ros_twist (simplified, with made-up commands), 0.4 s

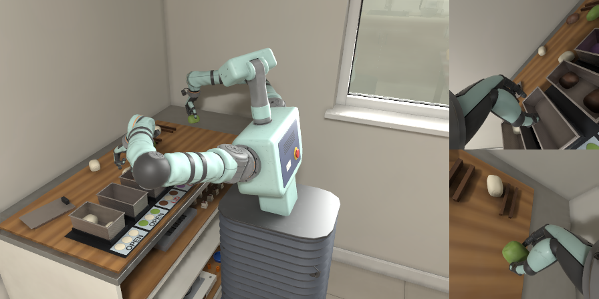R 564 -399 100, -35 22 -91, 77 -49 -41, 23, tips 13 14 105, 13 63 105, 5 37 56. L 460 269 185, 0 0 -100, -100 0 0, 26, tips 13 -13 105, 12 -65 105, 6 -37 62. Base. Camera -314 1148 849, 37 -80 -47, -91 -41 -1

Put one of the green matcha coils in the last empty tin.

right_twist: {linear: {x: 0.048, y: 0.207, z: 0.066}, angular: {x: 0.00, y: 0.02, z: -0.18}}
right_gripper: {position: 0.008}
right_thumb: {thumb_x: 0.000, thumb_y: 0.000, thumb_z: 0.000}
right_index: {index_x: 0.000, index_y: 0.000, index_z: 0.000}
right_middle: {middle_x: 0.000, middle_y: 0.000, middle_z: 0.000}
left_twist: {linear: {x: 0.001, y: 0.001, z: 0.000}, angular: {x: 0.00, y: 0.00, z: 0.00}}
left_gripper: {position: 0.025}
left_thumb: {thumb_x: 0.000, thumb_y: 0.000, thumb_z: 0.000}
left_index: {index_x: 0.000, index_y: 0.000, index_z: 0.000}
left_middle: {middle_x: 0.000, middle_y: 0.000, middle_z: 0.000}
cmd_vel: {linear: {x: 0.000, y: 0.000}, angular: {z: 0.000}}
